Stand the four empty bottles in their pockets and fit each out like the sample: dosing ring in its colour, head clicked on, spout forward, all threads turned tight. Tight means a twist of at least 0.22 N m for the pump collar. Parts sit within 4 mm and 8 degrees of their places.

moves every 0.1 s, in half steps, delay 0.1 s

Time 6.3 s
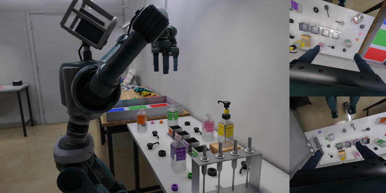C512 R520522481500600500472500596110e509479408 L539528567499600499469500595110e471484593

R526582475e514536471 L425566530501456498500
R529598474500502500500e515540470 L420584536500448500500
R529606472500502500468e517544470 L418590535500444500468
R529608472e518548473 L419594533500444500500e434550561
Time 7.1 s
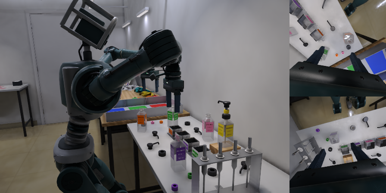C512 R532563470500600500473500596078e516496397 L506563580500600500413501549079e444500618

R521592479 L436592526500450500500e441580529
R516572486 L452574521500466500500e454562517
R509550491 L470552512500484500500e471542508
R504526496 L486528506
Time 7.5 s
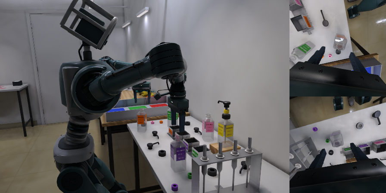C512 R536581466500600500473500596078e519504395 L494581584501600500402501521078e431517625

R501510498 L495512502501498503500
R501502498
L500500500
hold
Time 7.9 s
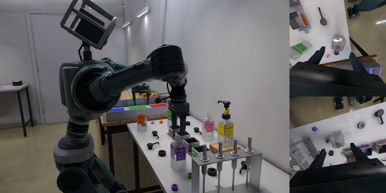C512 R536584466500600501473499596078e520506395 L492583585500600500402500519078e430519625

hold
R500516500
R498536499
R498552499
R500558500500498500500e515540505
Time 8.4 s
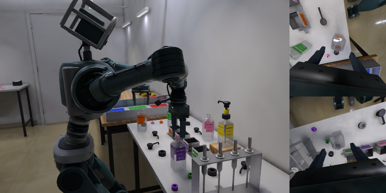C512 R536587466500600500473500596078e520507396 L492583585500600500402500519078e430519625

R502560501e517546506
R501558498500500500500e513534509
R500550500
R500536500
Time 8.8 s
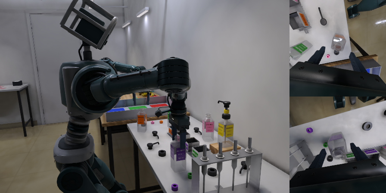C512 R536600466500600500472500596078e524515397 L492583585500600500402500520078e430519625

R500518500
hold
R500500500
R500500500500500500460
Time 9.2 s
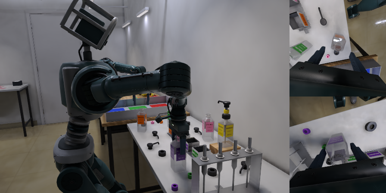C512 R536605466500600500473500596078e525517398 L492583585500600500402500520078e430519625

R500500500500500500460
R500500500500500500460
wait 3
R500500500500500500460
R500500500500500500460
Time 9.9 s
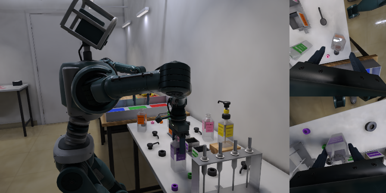C512 R536605466500600500473500596061e525517398 L492583585500600500402500520078e430519625

R500500500500500500460
R500500500500500500490
R500500500500500500490
R500500500500500500490
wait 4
R503478504
R507456513
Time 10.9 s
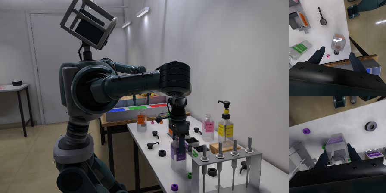C512 R536605466500600500473500596056e525517398 L492583585500600500402500520078e430519625

R520442541
R532440570
R543446593
R549460603
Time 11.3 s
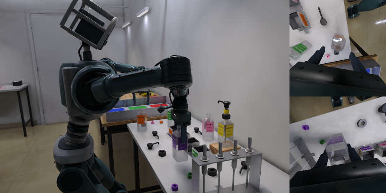C512 R540594474500600500473500596056e527512404 L492583585500600500402500520078e430519625

R552470606e531488605
R552476606e524494608
R550484605e517502605
R548492597
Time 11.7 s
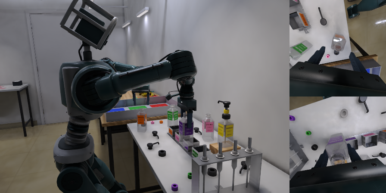C512 R551586496500600500473500596056e533510426 L492583585500600500402500520078e430519625

R539502575500498500500
R526508551
R514508525
hold
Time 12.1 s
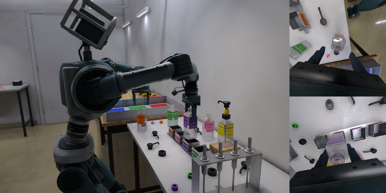C512 R559586513499600499472500596055e535513444 L492583585500600500402500520078e430519625

hold
hold
hold
R502514501
